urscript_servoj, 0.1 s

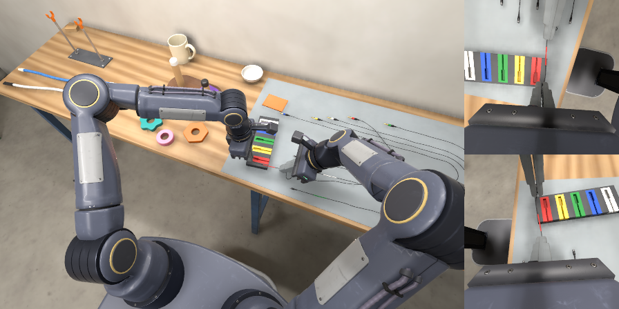R joints -1 40 0 98 21 47 72, 479 -78 32, -5 58 -81, 100 8 0, 0. L joints 17 55 59 97 -61 69 -19, 469 32 52, 3 -17 -99, -99 -14 0, 2. Torso joints 433. Camera 109 -124 744, 43 26 -86, 41 -91 -7
servoj([-0.0095, 0.6896, 0.0033, 1.7027, 0.3684, 0.8289, 1.2514]) # right
rq_move(255) # right
servoj([0.2968, 0.9629, 1.0276, 1.6918, -1.0591, 1.2041, -0.3334]) # left
rq_move(250) # left
set_torso([0.433])

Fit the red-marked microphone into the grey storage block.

servoj([-0.0081, 0.6876, -0.0212, 1.6846, 0.3712, 0.8189, 1.2861]) # right
servoj([0.3093, 0.9977, 1.0305, 1.6723, -1.0686, 1.1496, -0.3521]) # left
rq_move(245) # left
